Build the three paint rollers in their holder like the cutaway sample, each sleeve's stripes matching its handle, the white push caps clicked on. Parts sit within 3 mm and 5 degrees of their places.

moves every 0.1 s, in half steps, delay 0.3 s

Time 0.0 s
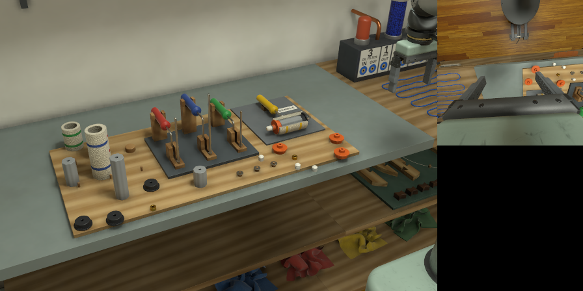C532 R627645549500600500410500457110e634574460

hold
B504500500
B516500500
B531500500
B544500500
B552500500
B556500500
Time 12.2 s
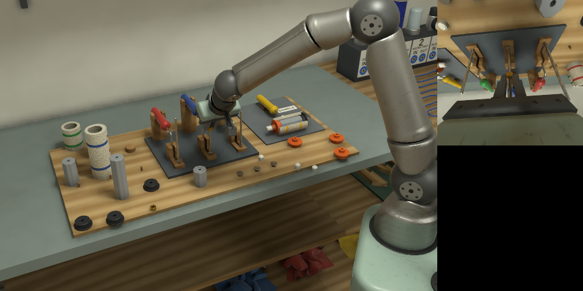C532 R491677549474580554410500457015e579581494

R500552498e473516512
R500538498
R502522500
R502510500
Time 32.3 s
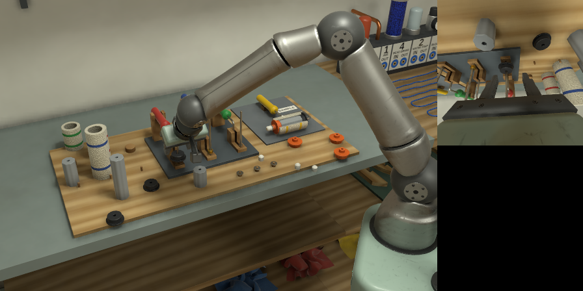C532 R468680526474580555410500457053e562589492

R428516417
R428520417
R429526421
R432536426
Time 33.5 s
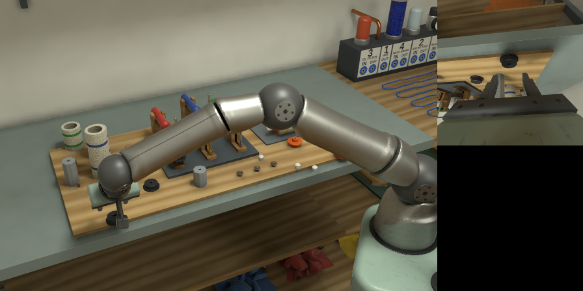C532 R432692483475580555409500458053e531619473

R502524502
R500532500e493512507
R500536498
R500530500
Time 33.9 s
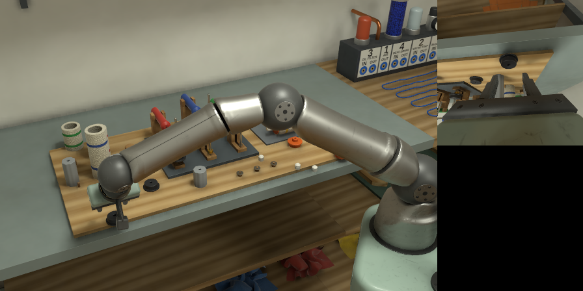C532 R432693483474580555410500457053e531619473

R500518500498500500500
R500508500
hold
hold
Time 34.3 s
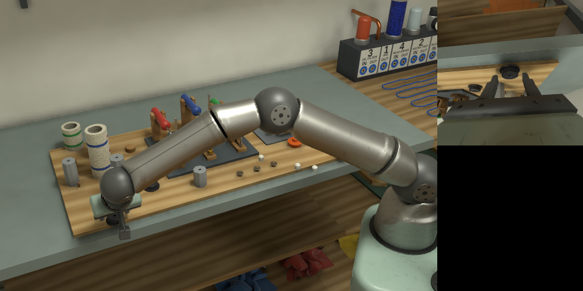C532 R432700483474580555410500457053e529622474

R500500500500500500474
hold
hold
hold
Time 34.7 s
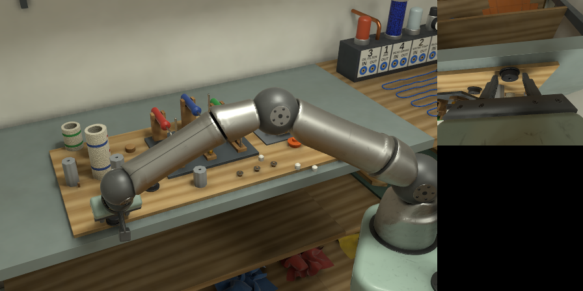C532 R432701483474580554410500457053e529622474

R500498500
R500488500
R502474502
R507454507
R514436516
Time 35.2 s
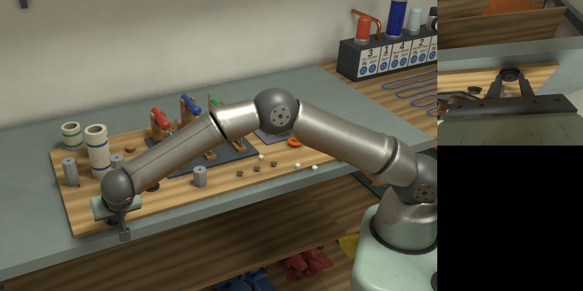C532 R432701483474580554410500457036e529622474

R527428533
R541426547
R548430556
R550434558
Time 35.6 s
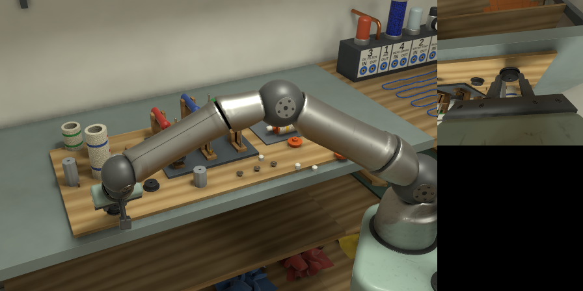C532 R434692485474580554410499457036e532617475

R552438560e557444535
R553440562
R553442564
R555444563
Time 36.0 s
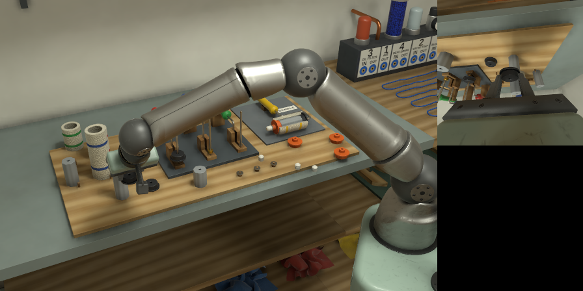C532 R444676496474580554410499457036e544602481

R557444567
R557448567
R557450567
R557450567
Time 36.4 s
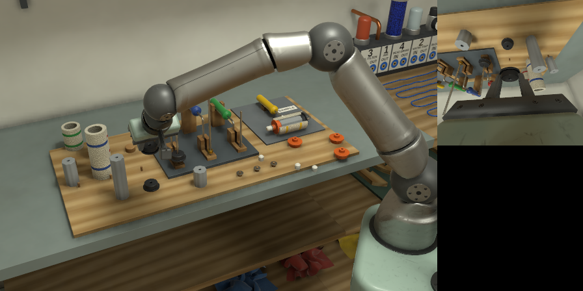C532 R456663509474580554410499457036e558591487

R558452569
R558456571
R560460571
R562464570
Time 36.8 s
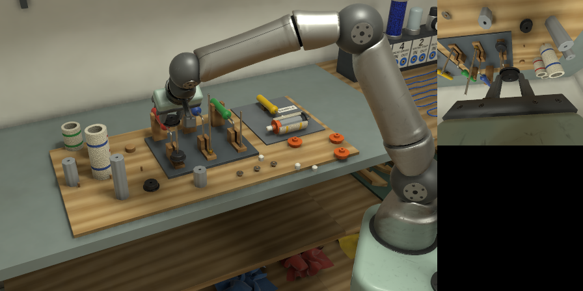C532 R469652524474580554410499457036e572583489

R557476567
R550492560
R534508540
R519516522502500498500
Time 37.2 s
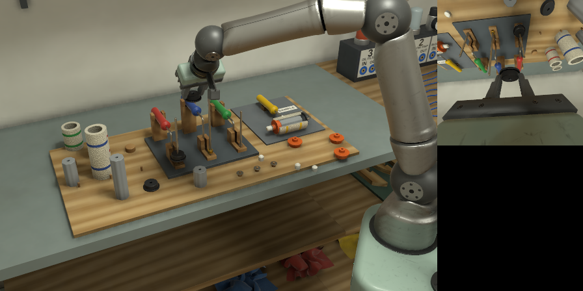C532 R482643539474580554410499457036e584578489

R507514507
hold
hold
R498500500
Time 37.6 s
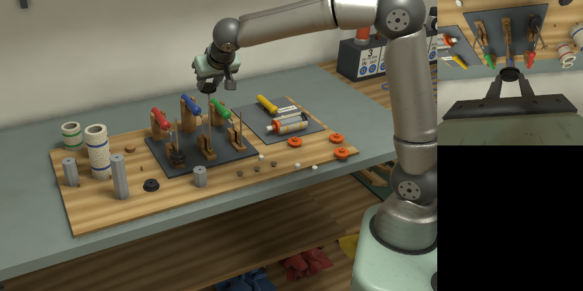C532 R491644549474580554410500457036e589576489

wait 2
R500502500
R498506500
R498510498
R500510498
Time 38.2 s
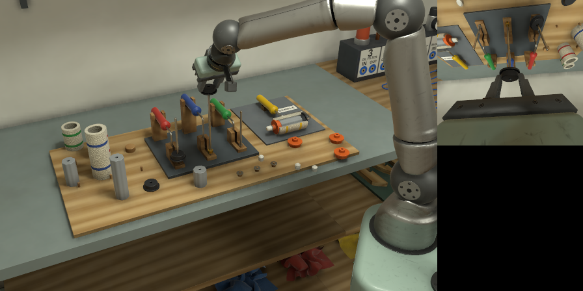C532 R491644549475580554410501457036e589577489

R500510500
R500510500
R500510500
hold
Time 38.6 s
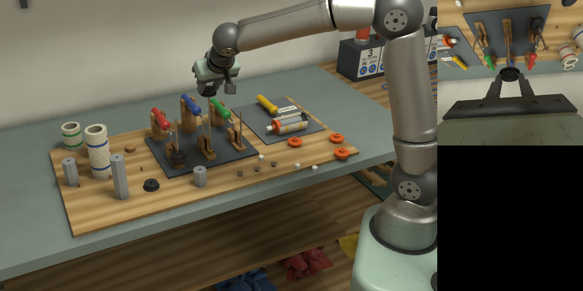C532 R490646549475580555410501457036e589577489

hold
R500520502498500500500
R500538502
R500558502
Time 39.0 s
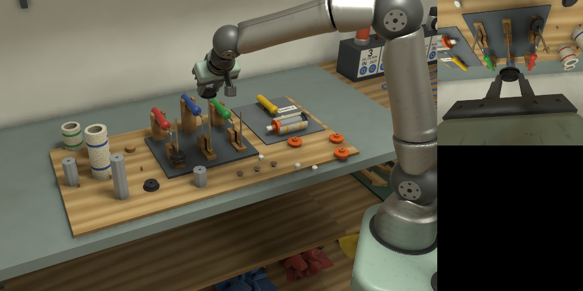C532 R490647549474580555410500457036e588577489

R502576500e480508519
R502582502
R500582502
R500582500
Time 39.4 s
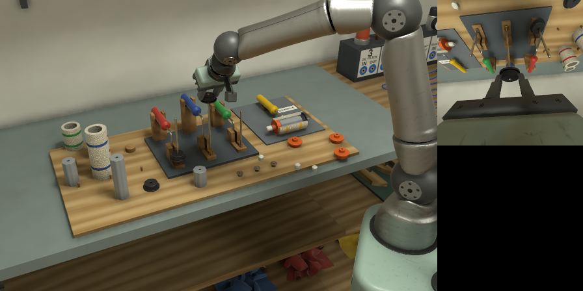C532 R490652549473579555410499457036e587577490

R502582500
R502582502
R500582502
R502580502
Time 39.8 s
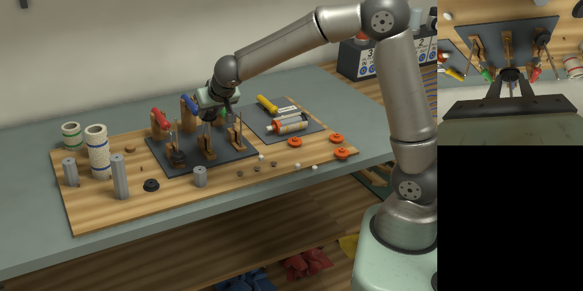C532 R490667549474579555410500457036e583579493

R502578500
R502568500
R500556500
R502544502
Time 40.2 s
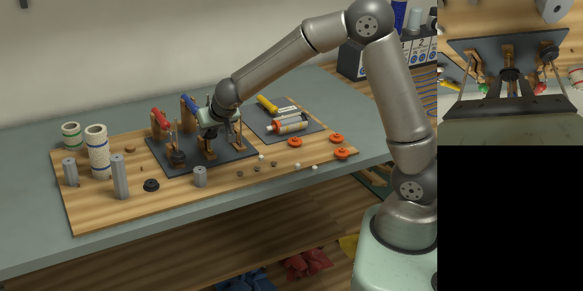C532 R490681549474579555410500457036e576582495

R502534500
R502524500
hold
hold
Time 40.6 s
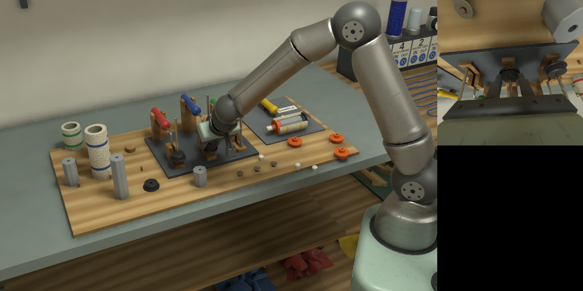C532 R490691549474580555410500457036e571585497

R502512500
R502504500
hold
R500504500500500498517
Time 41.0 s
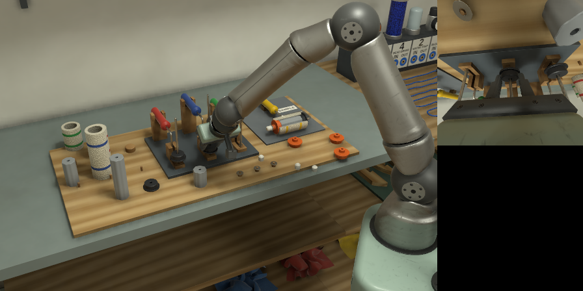C532 R490691549473579555410500457036e570585496

hold
hold
R500500502
R502496500
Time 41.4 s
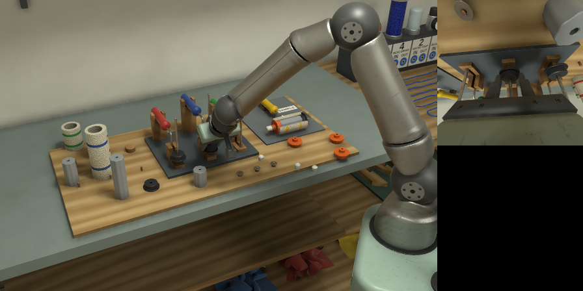C532 R490692549474580555410500457052e571585497

R505486491
R508474481
R508456469498500500500
R502442457498498498500
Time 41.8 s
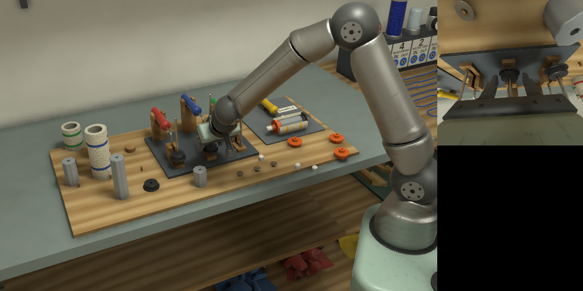C532 R491691548475580554410501457053e571585497

R479438446496494499500
R448444440492490497503e506498499
R428452441489486493500e483510512
R420458444489486493500
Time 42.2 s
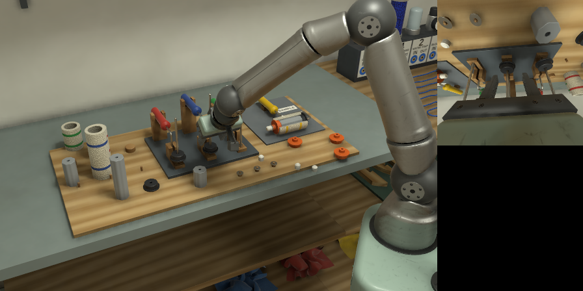C532 R491681541474581553410500456053e577581493

R414466445489484493500
R410470445489482491500
R408474450489482491500
R408478450489484493500
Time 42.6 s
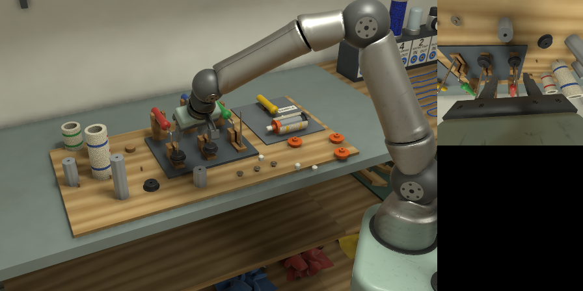C532 R475670528473586544415500447056e575582494

R407480450489484493500
R405486450491486493500
R405494454493488493500
R412500457493488495500
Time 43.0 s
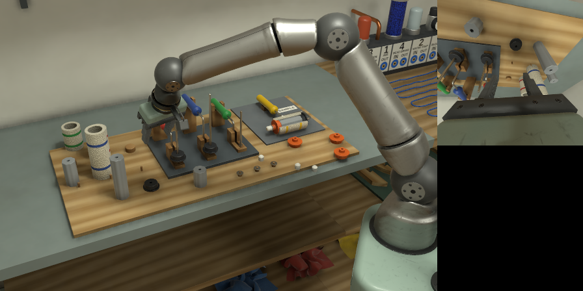C532 R455664517473591533423500437056e561591497

R437512470496492497500
R466518484
R485510494
hold
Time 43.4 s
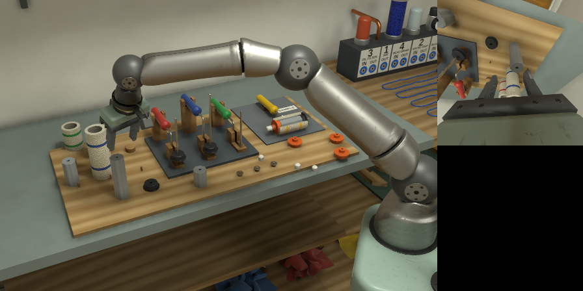C532 R435664507476594524429500430056e542607496

R500500502
hold
R500502500
R500516500
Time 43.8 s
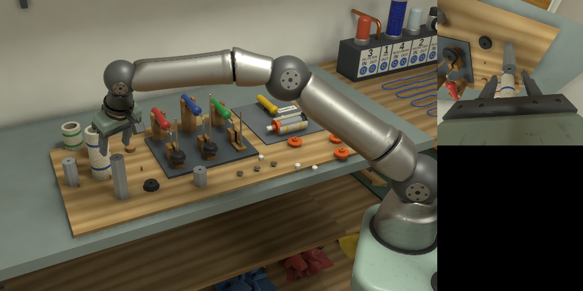C532 R432666506476594524429500429056e537613494

R500532500500498500500
R500546502e500504514
R500552500e498508514
R500542500
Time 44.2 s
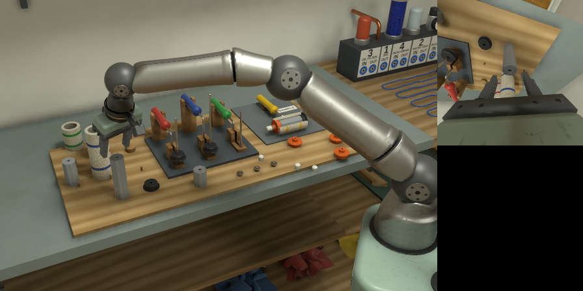C532 R432668506476594524429500429056e537613494

R500524498
R500510500
hold
hold
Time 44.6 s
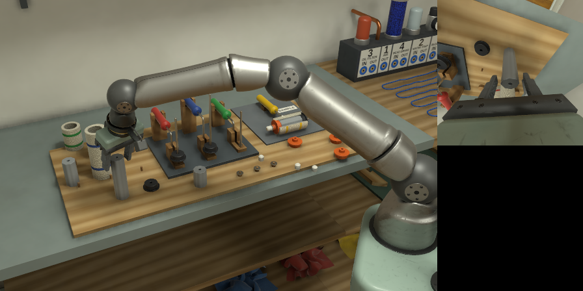C532 R432678506476594524430500429056e537614496

R500498500500500500475
R500500500
hold
hold
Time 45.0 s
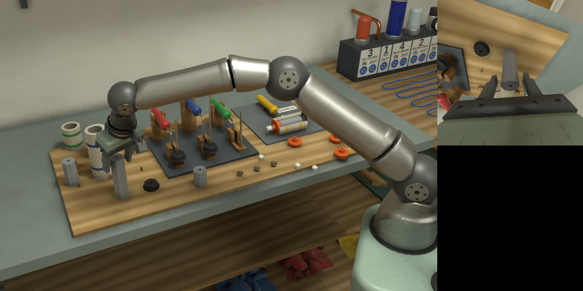C532 R432679506476594524430500429056e537614496

R500494500
R500480500500500500494
R507458505
R516434512500504500500
R529418522500508500500
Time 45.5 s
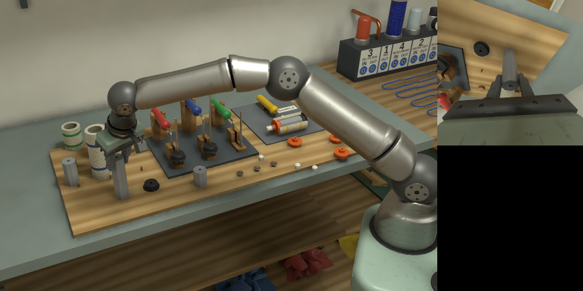C532 R432678506476594524430500429035e537614496

R545414534500508500500
R558416543500510500500
R563420546498512500500
R563426548500514500500
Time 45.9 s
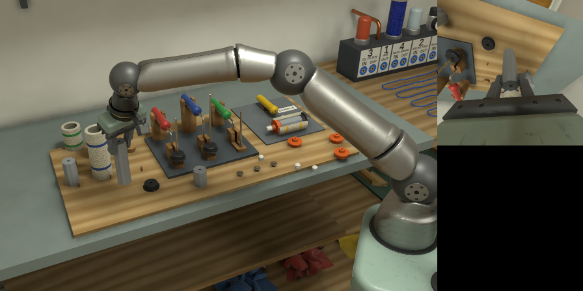C532 R436665509476594525428500431035e540609496

R567428549500514498500
R569430551500514498500
R570434553500514500500e556464513
R570436555500514500500
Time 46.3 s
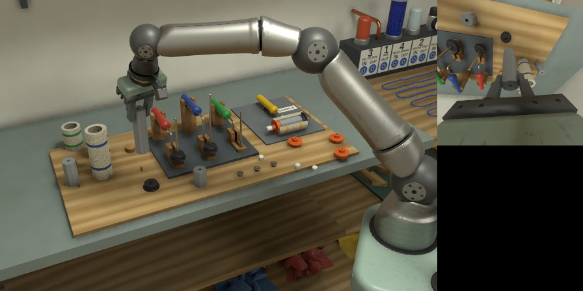C532 R449647518478594527422499437035e553597499

R574438555500514500500
R576442556500514500500
R576446558500512498500
R574456557500510498500
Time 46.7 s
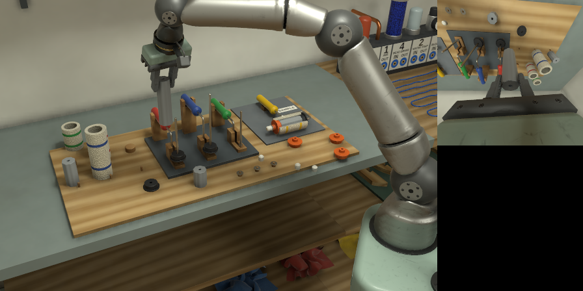C532 R465632530481594528416499446035e565589501

R572468553500510500500
R558488543
R534510528500504500500
R514518512
